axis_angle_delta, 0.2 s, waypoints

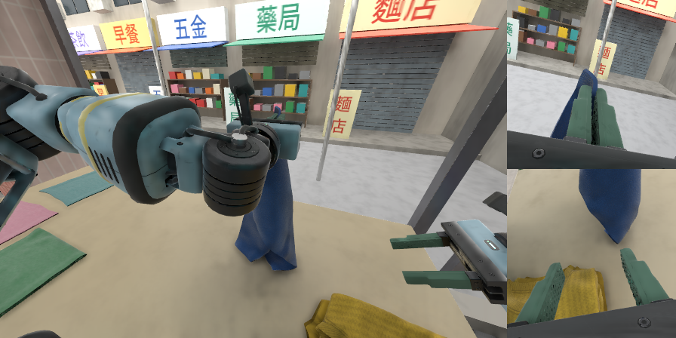R 490 -161 1023, 1 87 -50, 100 -1 1, 59. L 565 106 1238, 100 -1 8, -1 -100 1, 3. Base. Head 20 28. Camera 208 31 1315, 83 30 -47, 34 -94 0

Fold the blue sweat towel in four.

right position: 0.0 0.1 1.5; rotation: 0.34 -0.94 0.00 0.5
left position: -0.1 0.1 1.5; rotation: 0.34 -0.94 0.00 0.5; gripper: 0.5
base: 0.0 0.0 0.0
